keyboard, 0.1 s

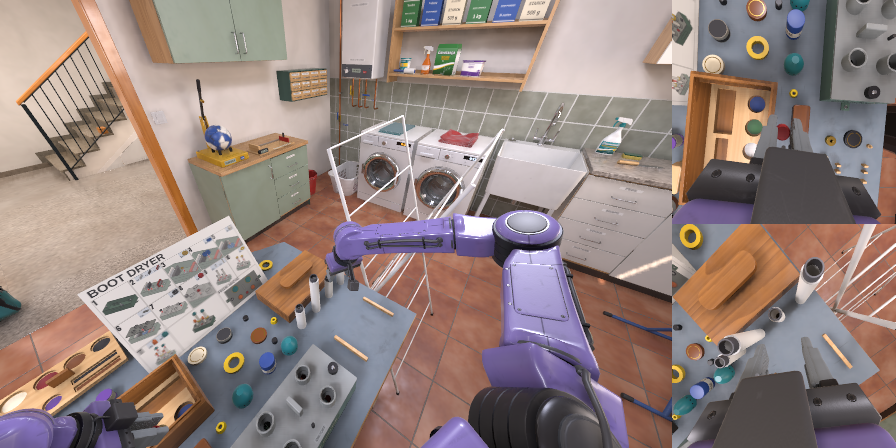R 8 570 503, -14 94 31, 91 0 40, 48. L -348 583 127, 28 91 31, 74 0 -67, 21. Base. Camera 744, 0 59 80, 100 0 0

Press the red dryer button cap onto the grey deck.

L> d24 f1 w2 e5 x21
